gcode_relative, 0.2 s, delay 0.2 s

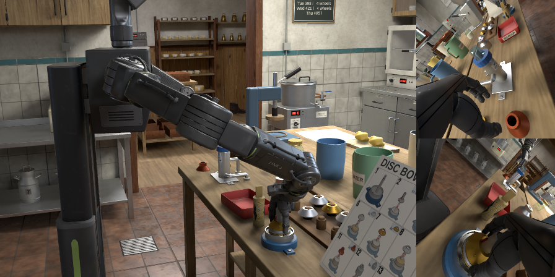R 455 -278 55, -2 -1 -100, -14 99 0, 54, tips 12 6 105, 20 72 105, 5 72 105, -9 35 47, -18 35 43. L 320 422 122, 0 0 -100, -71 71 0, 44, tips 13 -11 105, 20 -68 106, 5 -68 105, -9 -34 56, -18 -33 50. Base. Camera 157 -1349 546, 10 97 -23, 99 -11 -2

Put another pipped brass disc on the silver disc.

T1 G91 G1 X0.0 Y0.0 Z0.0 A0.0 B0.0 C0.0 S59.8
T1 M100 (thumb) -0.7 -2.3 0.0
T1 M100 (index) 0.1 0.9 -0.2
T1 M100 (middle) 0.0 2.2 0.0
T2 G91 G1 X0.0 Y0.0 Z0.0 A0.0 B0.0 C0.0 S44.6
